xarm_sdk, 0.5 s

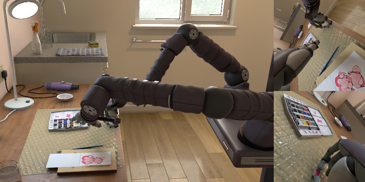R 678 -78 3, -6 -12 -99, 70 -71 4, 4, tips 17 27 122, 16 56 123, 7 35 70, -9 34 61, -22 34 55. L 762 218 81, 30 1 -96, -8 100 -1, 32, tips 61 -118 83, 27 -159 110, 4 -171 116, -18 -161 111, -41 -137 95. Camera 609 1189 653, -4 -94 -35, -100 3 2
right.set_servo_cartesian([678.0, -77.7, 3.5, 177.4, 7.0, 44.2])
right.set_gripper_position(29)
right.move_thumb(16.6, 26.5, 121.5)
right.move_index(16.5, 56.2, 123.0)
right.move_middle(6.7, 34.8, 69.5)
right.move_ring(-9.1, 34.1, 61.0)
right.move_little(-22.2, 33.6, 54.9)
left.set_servo_cartesian([762.4, 218.1, 81.2, -179.3, 17.2, -175.0])
left.set_gripper_position(237)
left.move_thumb(61.2, -118.1, 82.8)
left.move_index(26.8, -159.4, 109.6)
left.move_middle(4.5, -170.6, 116.5)
left.move_ring(-18.3, -161.0, 110.8)
left.move_little(-41.4, -137.1, 95.4)

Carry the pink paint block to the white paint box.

right.set_servo_cartesian([679.4, -77.8, 26.7, 177.2, 6.7, 44.6])
right.set_gripper_position(0)
right.move_thumb(16.9, 29.3, 120.1)
right.move_index(17.6, 51.6, 121.4)
right.move_middle(6.7, 37.0, 68.1)
right.move_ring(-9.1, 35.3, 59.6)
right.move_little(-22.2, 33.7, 54.6)
left.set_servo_cartesian([762.4, 218.0, 81.2, -179.2, 17.2, -175.0])
left.move_thumb(61.7, -117.8, 82.2)
left.move_index(26.7, -158.8, 110.2)
left.move_middle(3.8, -169.9, 116.6)
left.move_ring(-18.7, -160.9, 110.9)
left.move_little(-41.6, -138.5, 94.2)
